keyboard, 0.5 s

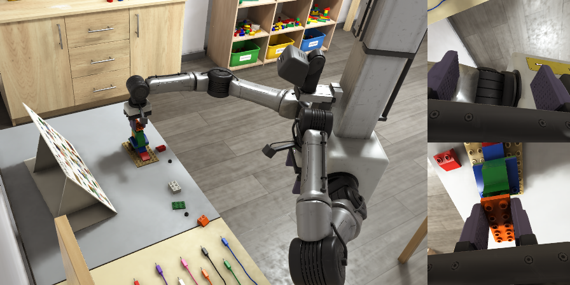R -186 1050 1318, 0 100 1, -85 0 -53, 31. L 308 755 790, -1 100 -1, -3 1 100, 94. Base. Camera 1182, 7 64 76, 99 -11 0

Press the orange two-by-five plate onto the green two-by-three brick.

R> f4 x30
